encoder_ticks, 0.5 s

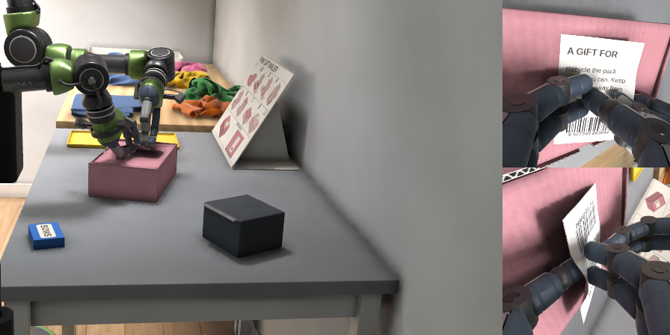R joints -18 -8 104 9 -82 -59, 457 19 883, 27 79 -55, 3 57 82, 0, tips 0 -7 145, 12 6 146, -12 6 146. L joints 3 2 91 71 -94 90, 480 65 889, 2 -51 -86, -3 -86 51, 0, tips 0 5 145, 12 -4 147, -12 -4 146. Torso joints 696. Base. Camera 795 -1470 1284, -3 96 -28, 100 6 7
1840,1962,3236,2155,1117,1377,0,0,-7,145,12,6,146,-12,6,146,2080,2075,3078,2856,980,3072,0,0,5,145,12,-4,147,-12,-4,146,696,0,0,2048

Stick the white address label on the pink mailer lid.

1840,1963,3234,2156,1117,1376,0,0,2,141,12,-1,143,-12,-3,143,2075,2080,3034,2853,998,3038,0,0,3,144,12,-2,146,-12,-2,146,696,0,0,2048
